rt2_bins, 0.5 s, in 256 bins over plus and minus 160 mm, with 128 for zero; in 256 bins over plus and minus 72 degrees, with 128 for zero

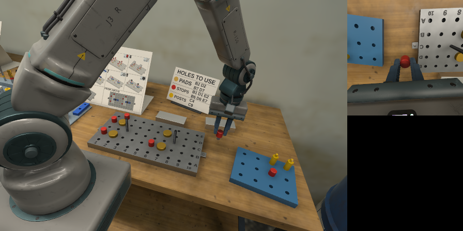R 414 -350 137, 1 0 -100, -5 100 0, 22. Base. Camera -131 -283 552, 80 15 -58, 25 -96 9

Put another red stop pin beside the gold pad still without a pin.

0 143 219 124 128 128 125 228 128 128 128
